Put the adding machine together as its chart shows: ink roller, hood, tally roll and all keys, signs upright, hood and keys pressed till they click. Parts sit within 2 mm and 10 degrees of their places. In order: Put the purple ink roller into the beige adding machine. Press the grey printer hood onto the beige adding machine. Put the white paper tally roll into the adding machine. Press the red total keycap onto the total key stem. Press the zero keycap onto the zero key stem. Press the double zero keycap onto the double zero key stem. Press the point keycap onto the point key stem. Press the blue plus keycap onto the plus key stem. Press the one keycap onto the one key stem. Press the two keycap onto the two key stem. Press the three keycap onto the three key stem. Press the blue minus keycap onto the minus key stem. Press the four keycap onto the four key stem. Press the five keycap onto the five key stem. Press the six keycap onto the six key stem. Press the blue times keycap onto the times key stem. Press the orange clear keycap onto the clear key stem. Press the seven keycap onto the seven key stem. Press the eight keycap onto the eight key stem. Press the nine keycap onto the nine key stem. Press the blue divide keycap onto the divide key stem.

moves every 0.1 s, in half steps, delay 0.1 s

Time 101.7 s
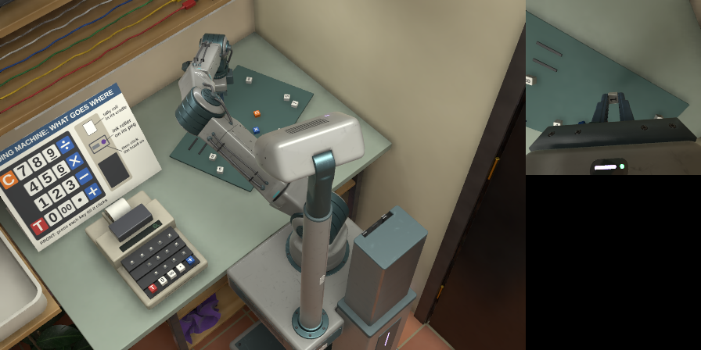C555 R451901593499600501478499598017e450810511

R468488378500420498500e496430405
R470488378498414498500e507430411
R471488383498412498500
R470490390500414498500
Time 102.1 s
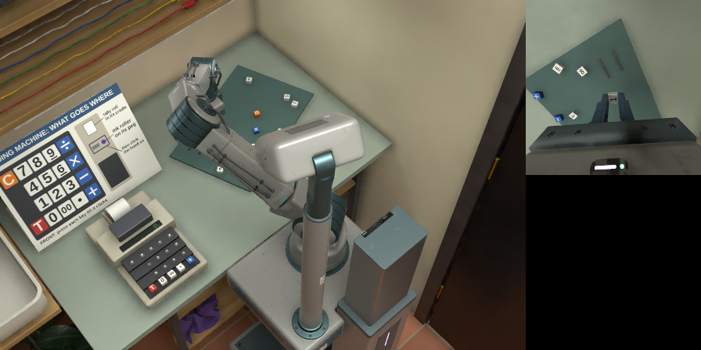C555 R445898567500600500426500567017e451795491

R473492395500414498500
R474490397498414500500
R474490401498414500500
R475490403500414500500e539458449
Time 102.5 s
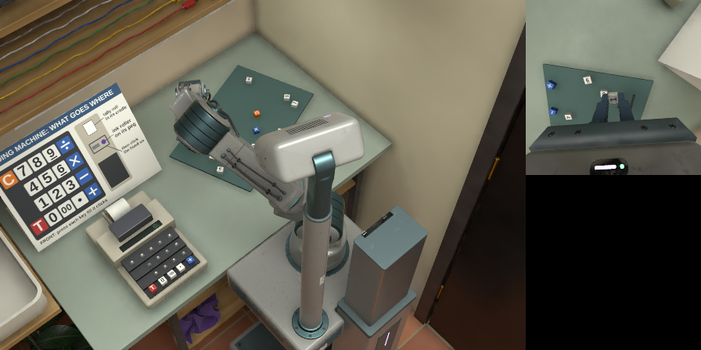C555 R439896545500600500400500509017e459783479

R475490403500414500500
R475490403500414500500
R475490403500414498500
R474490401500414498500
